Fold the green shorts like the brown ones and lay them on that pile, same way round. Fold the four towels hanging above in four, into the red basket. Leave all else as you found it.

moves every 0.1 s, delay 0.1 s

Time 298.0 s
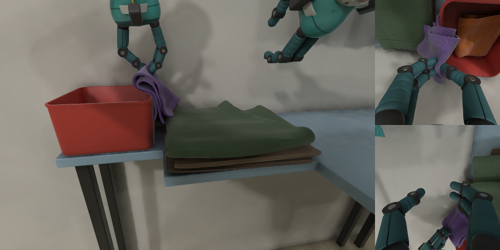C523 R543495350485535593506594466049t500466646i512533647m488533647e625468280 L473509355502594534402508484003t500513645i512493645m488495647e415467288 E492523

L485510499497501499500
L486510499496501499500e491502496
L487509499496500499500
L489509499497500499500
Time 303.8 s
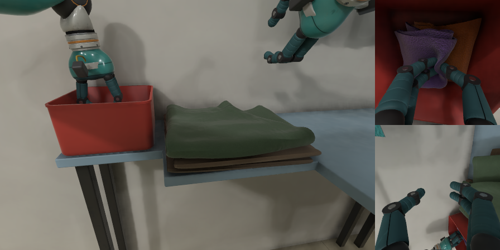C523 R543495350485535593506594466049t500466646i512533647m488533647e625468280 L448535352508599506402509484003t500513645i512492645m488495647e407479283 E492523

Lt500511502i500486502m500483501
Li500488501m500485500
Lt500503500i500495500m500490500
Li500499500m500493500
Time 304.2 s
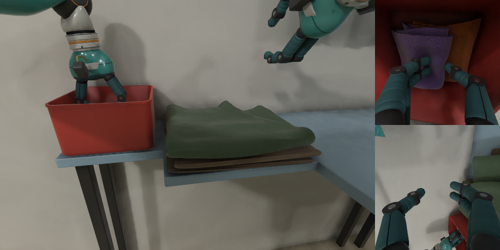C523 R543495350485535593506594466049t500466646i512533647m488533647e625468280 L448535352508599506402509484030t500524646i512477647m488477646e407479283 E492523

Lt500499499i500502500
Lt500499500m500498501
Lm500500501
Lm500502500
Lm500503500
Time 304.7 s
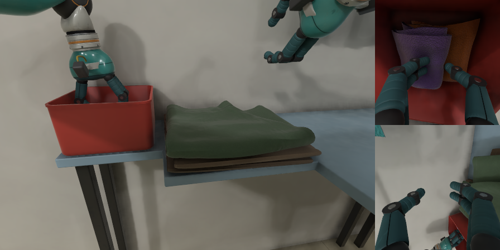C523 R543495350485535593506594466049t500466646i512533647m488533647e625468280 L448535352508599506402509484031t500523646i512478646m488473647e407479283 E492523

L500497500501500501500m500503500
L500493499m500504500e496493499
L500490499502500501500
L500489500502499501500
L501486500502499501500
